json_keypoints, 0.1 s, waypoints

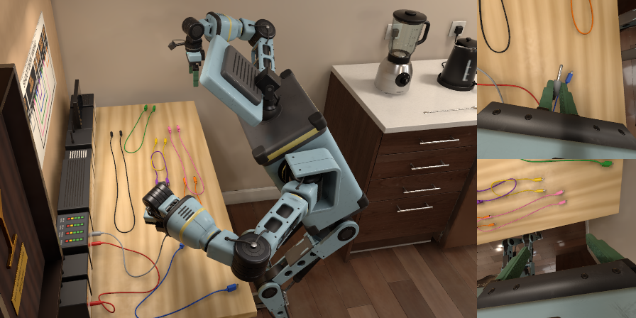R 313 -475 285, 0 0 -100, 0 -100 0, 110. L 497 198 100, -12 -35 -93, -94 33 0, 13. Base. Camera 568 1290 1184, -21 -78 -59, -97 22 5
{"right": {"points": [312.6, -474.5, 404.7, 312.8, -409.5, 284.7, 312.6, -539.5, 284.7]}, "left": {"points": [511.2, 240.2, 211.4, 480.8, 203.3, 100.0, 512.2, 192.2, 100.1]}, "base": [0.0, 0.0, 0.000]}

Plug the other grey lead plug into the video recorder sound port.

{"right": {"points": [312.6, -474.7, 404.8, 312.8, -409.6, 284.8, 312.6, -539.6, 284.8]}, "left": {"points": [528.4, 201.9, 210.2, 523.4, 156.2, 98.9, 543.2, 158.3, 98.9]}, "base": [-0.5, 0.5, 0.000]}
